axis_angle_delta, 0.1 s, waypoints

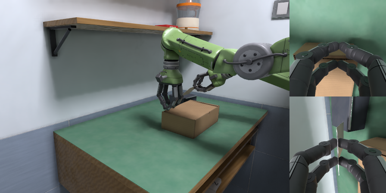R 569 -134 160, 86 -7 -51, -51 4 -86, 0, tips 18 -6 146, 18 6 146, -18 6 146, -18 -6 146. L 542 147 123, 0 -1 -100, 100 3 0, 0, tips 18 8 146, 18 -5 146, -18 -6 146, -18 6 146. Base. Camera 97 794 366, 65 -72 -26, -74 -67 1

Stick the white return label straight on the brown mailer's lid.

right position: -1.5 2.6 0.4; rotation: -0.01 -0.89 0.46 3.5; thumb: 0.0 0.7 -0.4; index: 0.0 -1.1 -0.5; middle: 0.0 -1.0 -0.5; ring: 0.0 1.3 -0.6
left position: 0.0 0.0 0.0; gripper: 0.1; thumb: 0.0 -0.2 -0.1; index: 0.0 0.4 -0.2; middle: 0.0 0.5 -0.2; ring: 0.0 -0.4 -0.2
base: 0.0 0.0 0.0
